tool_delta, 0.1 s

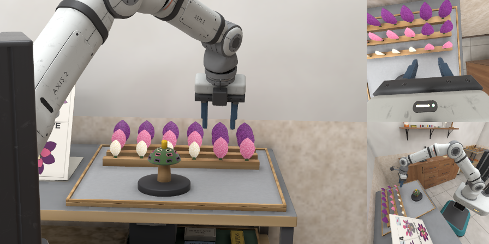R 87 331 1378, 2 92 38, 100 1 -6, 53. Camera 464, 0 23 97, 100 -1 0

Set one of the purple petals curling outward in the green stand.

R534542529500518500500
